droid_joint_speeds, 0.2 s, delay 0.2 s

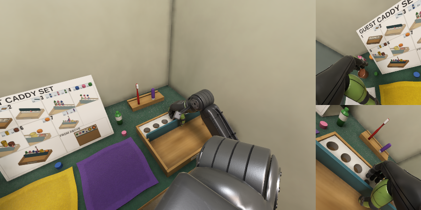R joints -20 31 49 126 43 -87 -4, 300 -509 66, 0 -9 -100, 97 -25 2, 50, tips 15 14 125, 21 79 126, 4 79 126, -12 79 121, -28 81 109. L joints 58 2 -24 97 11 -115 26, 557 90 238, 0 0 -100, -100 0 0, 96, tips 15 12 123, 21 -106 124, 4 -106 125, -13 -107 122, -28 -104 102. Torso joints 394. Base. Head -52 40. Camera 74 -69 572, 47 -60 -64, -79 -62 0

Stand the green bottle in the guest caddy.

[0.04, 0.09, 0.06, 0.06, 0.08, -0.14, 0.07, 0.47, 0.000, 0.000, 0.000, 0.000, 0.000, 0.000, 0.000, 0.000, 0.000, 0.000, 0.000, 0.000, 0.000, 0.000, 0.000, 0.00, 0.00, 0.00, 0.00, 0.00, 0.00, 0.00, 0.00, 0.000, 0.000, 0.000, 0.000, 0.000, 0.000, 0.000, 0.000, 0.000, 0.000, 0.000, 0.000, 0.000, 0.000, 0.000, 0.000, 0.000, 0.000, 0.00, 0.00, 0.00]
